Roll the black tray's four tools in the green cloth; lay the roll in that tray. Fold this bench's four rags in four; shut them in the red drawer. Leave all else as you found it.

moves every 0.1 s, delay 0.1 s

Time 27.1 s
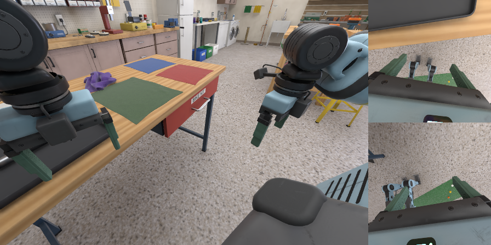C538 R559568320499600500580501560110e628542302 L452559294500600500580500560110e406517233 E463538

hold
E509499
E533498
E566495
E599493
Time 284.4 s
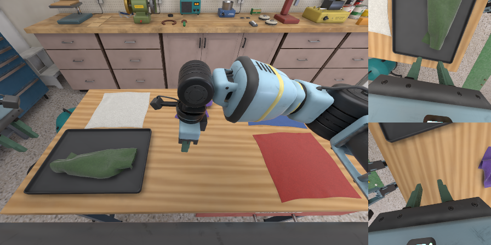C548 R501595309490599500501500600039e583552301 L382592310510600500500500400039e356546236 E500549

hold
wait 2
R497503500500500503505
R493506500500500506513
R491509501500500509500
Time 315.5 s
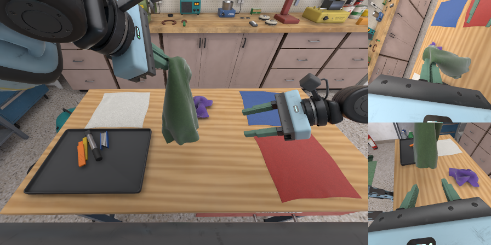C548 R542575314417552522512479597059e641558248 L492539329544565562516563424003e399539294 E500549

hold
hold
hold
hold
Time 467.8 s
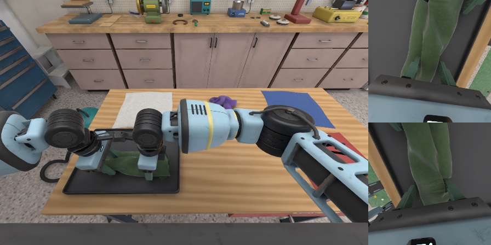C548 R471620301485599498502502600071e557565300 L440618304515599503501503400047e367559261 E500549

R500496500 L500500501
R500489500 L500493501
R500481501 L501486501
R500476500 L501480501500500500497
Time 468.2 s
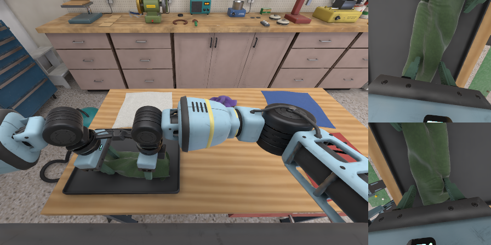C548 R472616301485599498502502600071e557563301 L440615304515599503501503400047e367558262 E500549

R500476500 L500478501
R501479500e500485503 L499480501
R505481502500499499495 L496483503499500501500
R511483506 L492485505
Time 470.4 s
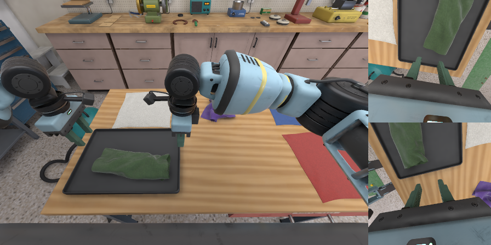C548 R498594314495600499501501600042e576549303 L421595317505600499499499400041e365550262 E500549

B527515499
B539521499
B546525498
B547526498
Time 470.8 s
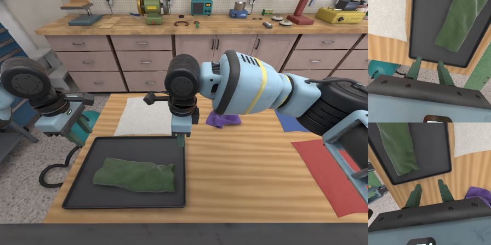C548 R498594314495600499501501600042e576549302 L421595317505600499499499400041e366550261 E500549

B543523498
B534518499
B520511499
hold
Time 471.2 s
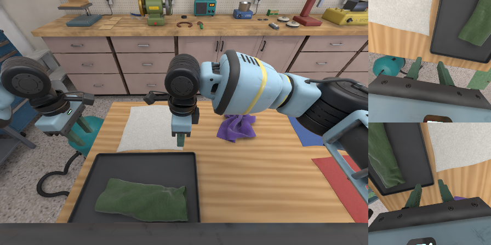C549 R498595313495600499501501600042e577549301 L421595316505600499499499400041e366550260 E500549

hold
hold
hold
hold
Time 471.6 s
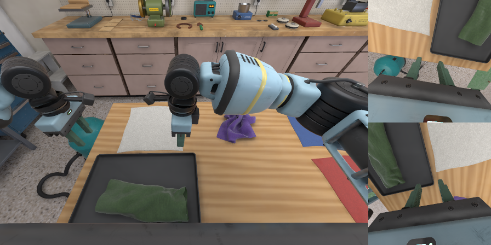C548 R498594314495600499500501600042e576549302 L421595317505600499499499400041e366550261 E500549

hold
hold
hold
hold
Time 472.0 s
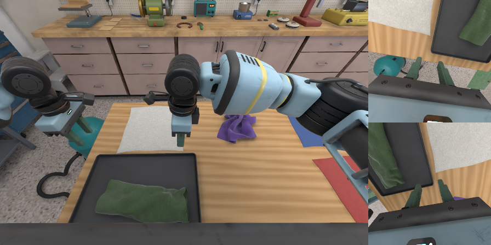C548 R498594314495600499501501600042e576549302 L421595317505600499499499400041e366550262 E500549

hold
R498502508 L505501507
R496503516500500501500 L511503514
R495506524500500502500 L515505521
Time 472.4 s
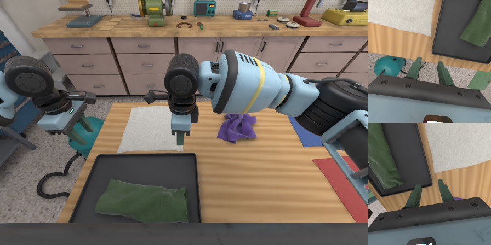C548 R497595317495600499501501600042e575549302 L423595320505600499499499400041e368551265 E500549

R494507529500500502497 L518507526501499501500
R494509532500500502500 L520508529
R494510533501500502500 L520509529
R496512532501499502500 L518510528500500501500
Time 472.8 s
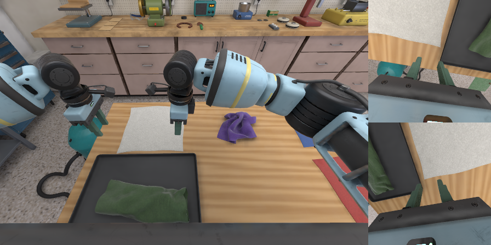C548 R494599330492600499500501600039e570551303 L431599331504600500500500400041e376553276 E500549

R497512530 L517512527
R498514528500500501500 L515514526501499501500
R499517526501500502500 L513516524501499502500
R500520525501499502500 L511519523501499502500e521505516
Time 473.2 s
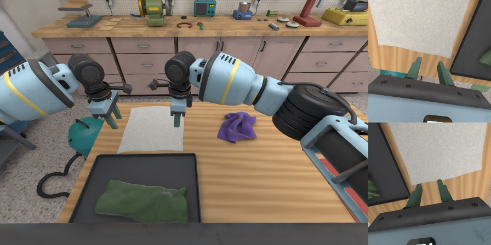C548 R493605343489599500500500600039e565554302 L438605342502600500501500400041e386556284 E500549

R501521523 L511521522e520505514
R501519519500499501500 L508519519500499501500
R500515514 L506515513500499501500
R500508507 L503508507
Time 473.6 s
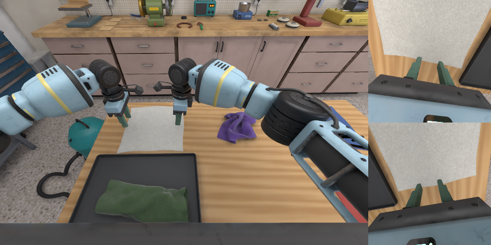C548 R493613351488599499498501600039e559557302 L441613350500600499502499400041e394558290 E500549

hold
R500500500
hold
L500501500
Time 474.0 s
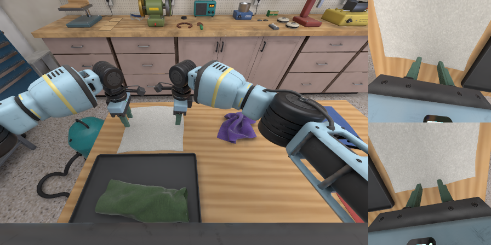C548 R493613352488599500498500600039e558557302 L442613351500600500502500400041e395558290 E500549

R500503501500500499500 L500504500
R500507501500500498500 L500507500
R500510500500500498500 L500510501
R500512500500500497500 L500512502
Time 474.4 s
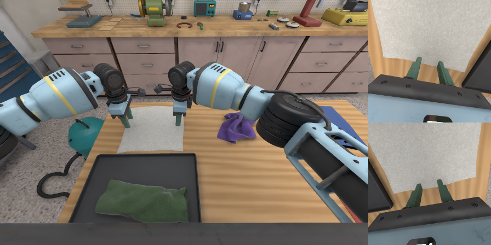C548 R493616352490599500498500600039e557558302 L442616351500600500502500400041e395560290 E500549

R500514501500500497500 L500513502
R499513501500500497500 L500513502
R500510501501500497500 L500511501
R500507500 L500507501
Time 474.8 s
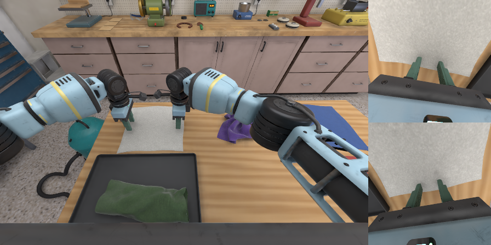C548 R493621353495600500498499600039e553560301 L442622352500600500502500400041e396562290 E500549

R501504500500500499500 L500504500
hold
L500500500
hold
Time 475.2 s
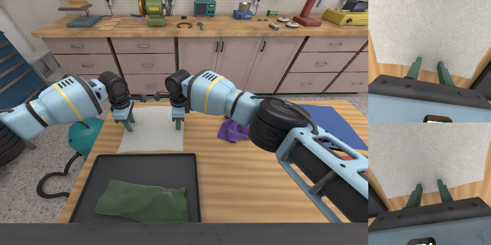C548 R493622353495600500498500600039e552561301 L442622352500600500502500400041e396563290 E500549

hold
R500502500 L500501500
R500503500 L500503500
R499504500 L500504500
R499504500 L500504500
R500504500 L500503500501500501497
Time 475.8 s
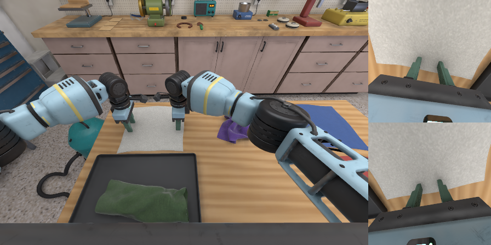C548 R493623353495600500498500600039e552561300 L442623352500600500502500400041e397563290 E500549

R500505500500500500492 L500504500500500500490
L500504500500500500490
L500504501500500500503
R500504500
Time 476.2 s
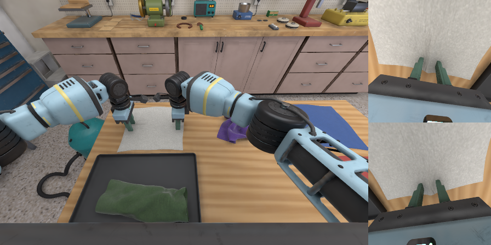C548 R493624353495600501498499600031e552561301 L442623353500600501502501400034e397563290 E500549

R500504500499500500496 L500503500500500500493
hold
hold
R501503500 L499503501
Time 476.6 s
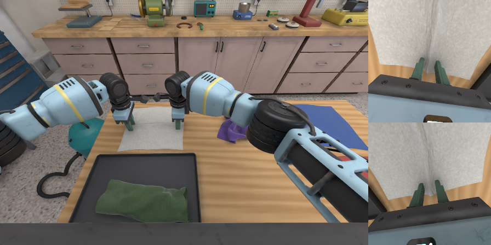C548 R493623353495600500498500600028e551561301 L442623352500600501502501400027e397563290 E500549

R501503500500500500494 L499503501500500500495
hold
R500504500499500500494 L500503500500500500494
hold
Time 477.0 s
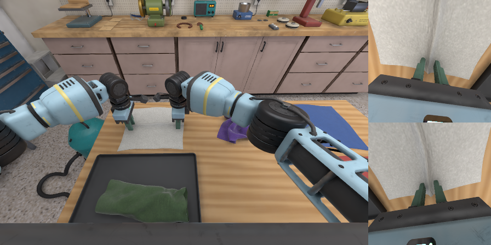C548 R493623353495600501498499600017e552561301 L442623352500600500502501400017e396563290 E500549

R500504499500500500495 L499504500500500500495
hold
R500504500499500500494 L500504501500500500494
R500504500499500500494 L499503501500500500494
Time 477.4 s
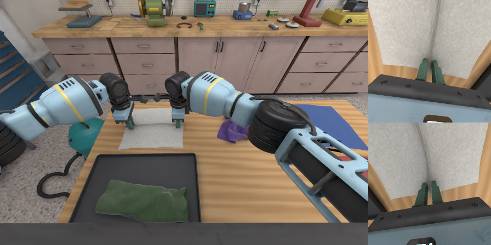C548 R493623353495600501498499600005e551561301 L442623352500600501502501400006e396563290 E500549

L499504500
hold
hold
L500503500
hold
L500504500
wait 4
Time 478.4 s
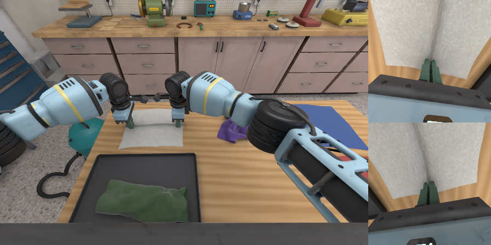C548 R493623353495600500498500600003e552561301 L442623352499600501502501400003e396563290 E500549

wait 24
R500505500
hold
R500504500
hold
hold
hold
hold
hold
hold
hold
hold
hold
hold
hold
R500505500
hold
R500504500
hold
hold
hold
R500497500 L500497500
R500490500 L500489500499500500500
R500480501 L500479500499499499495
R500473500 L500474498
R500469500499500501500 L500470497
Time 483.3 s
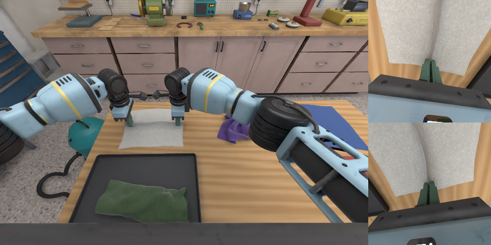C548 R493617353495600500497500600003e553558301 L442617352500600500503500400002e396560290 E500549

R499467499 L500468498
R500464498500499501500 L501465497499499499500
R500462497500498502500 L500462495499498498500
R500466497500498502500e506482502 L500465493500498498500
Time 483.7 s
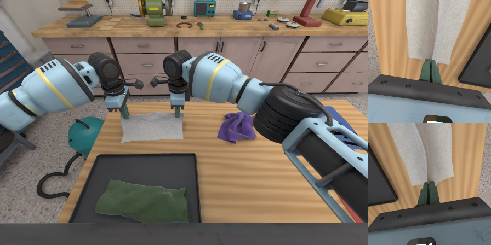C548 R493602352494600500496500600003e555551302 L442602351501600499504499400002e394554290 E500549

R500472497500497501500e504483502 L500472491500497499500
R500479497499495501500 L501479489500495499500e492489496
R499485498499493500500 L502486485500493499500
R499487498500491500500 L504487481500490499500
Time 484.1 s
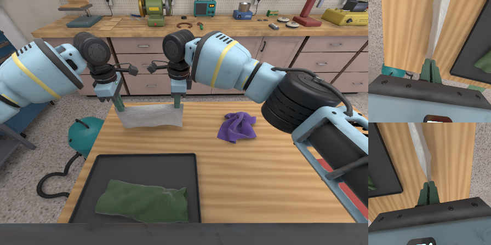C548 R493591351492600499491501600003e556545303 L442591346503600500510500400002e390550288 E500549

R498490497500488499500 L506490477500488500500
R498490498500485499500 L507490474500486500500
R498491498500483499500 L509491471500484499500
R498492498500483500500 L510493469500482499500
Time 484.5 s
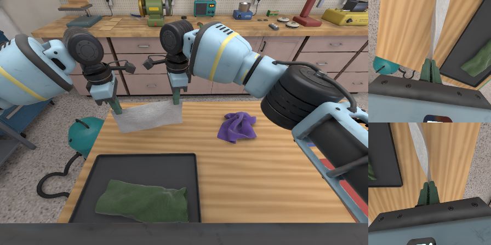C548 R492586350494600498471500596003e554543303 L445586336504600502528501404002e386549285 E500549

R497493498500482500500 L510494468499481499500
R497495498500481499500 L511494468499481499500
R497496497500481499500 L511495470499482499500e495496496
R497497497501483500500 L511497472499482500500
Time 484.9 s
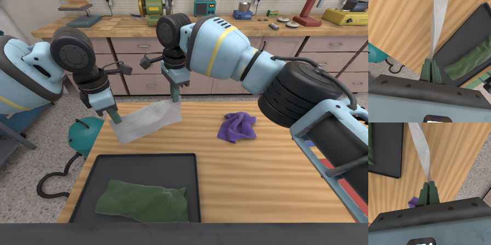C548 R491584349496600496446501584003e552541302 L450583322504600503553500415002e383549283 E500549

R497498497501484500500 L511498473499483500500
R497500496500484500500 L511499475499484499500
R495500495500484500500 L511500476499484499500
R493500493501484500500 L513501476499484499500
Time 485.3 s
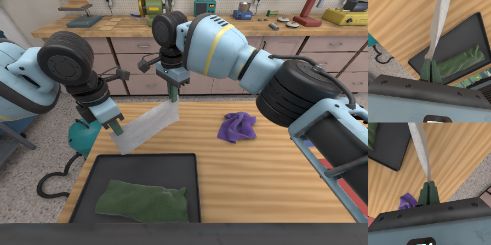C548 R490583348497600496427500569003e551541302 L454582311504600503573499432002e383548282 E500549

R492500491501484500500 L514500476499483500500
R492500490501483499500 L516500476498482500500
R491500489501483499500e497497499 L517500476498483500500
R490500488501483500500e498497500 L516500476499483500500
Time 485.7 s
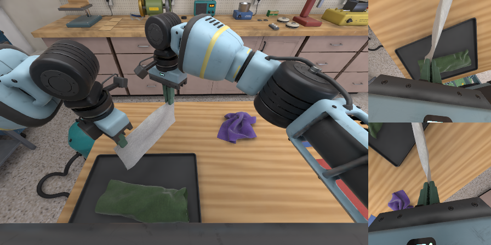C548 R486583343499600497411500546003e550541302 L461583299503600503589498455002e386548285 E500549

R489500487501483500500e498499500 L516500476499483500500e513494509
R489501487501484500500e496500499 L516500477498483500500e513488510
R489500488501485500500 L516500479498484501500e514483510
R489500488500485500500 L515500481499485501500e514487510
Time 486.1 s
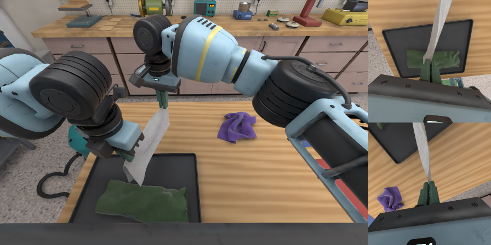C548 R482583338499600499403500526003e549540302 L467583291502600502597498475002e392543290 E500549

R490500488500487500500 L514500483499487500500e514493509
R491500489501489500500 L512500484499488500500
R493500491501490500500 L510500487499490500500
R494500493500492499500 L509500490499492500500
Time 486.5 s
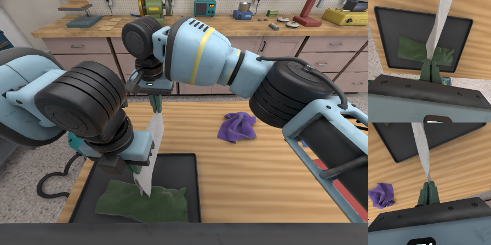C548 R477583333500600500400500507003e547540301 L473583283501600501600499494002e398541293 E500549

R495500495500494499500 L507500493499495500500
R497500497 L503500496499497500500
hold
hold
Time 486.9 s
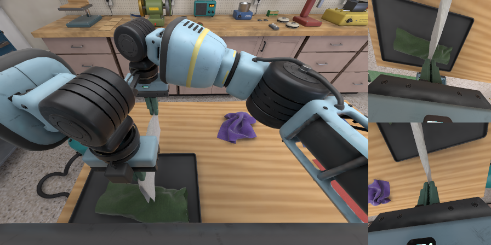C548 R476583331501600500400501500003e546540301 L476583281501600500600499501002e400540294 E500549

hold
hold
hold
hold
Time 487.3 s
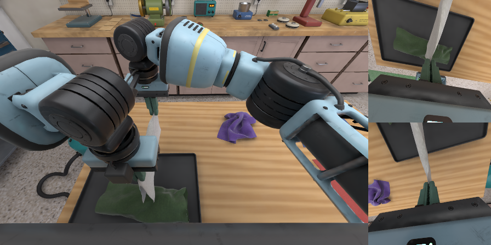C548 R476583331501600500400501500003e546540301 L475583281501600500600499501002e400541294 E500549

hold
hold
hold
B499497500
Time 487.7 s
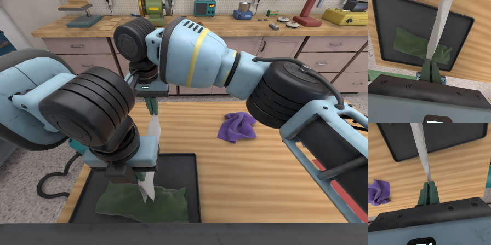C548 R476583331501600500400501500003e546540301 L475583281501600500600499501002e400541294 E500549

B497491500
B494484501
B492477501
B491472501
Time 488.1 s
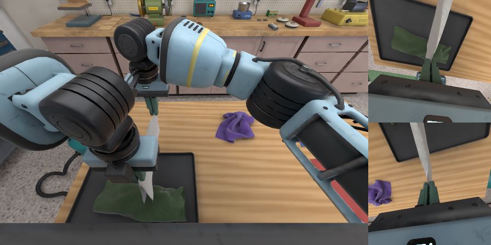C548 R476583331501600500400501500003e548540300 L476583281501600500600499501002e402541294 E500549

B490469500
B489467501
B489466501
B489466501
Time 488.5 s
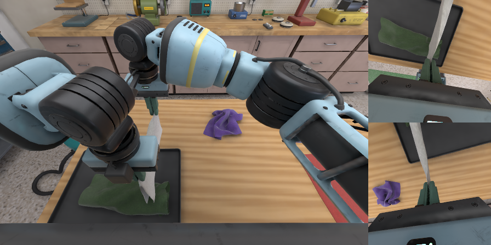C548 R476583331501600500400501500003e548540300 L476583281501600500600499501002e402541294 E500549

B489467501
B490470501
B492474501
B494479500
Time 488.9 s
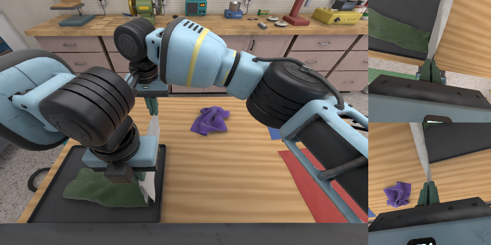C548 R476583331500600500400500500003e545540301 L475583281501600500600499501002e400541295 E500549

B495485500
B497492500
hold
hold
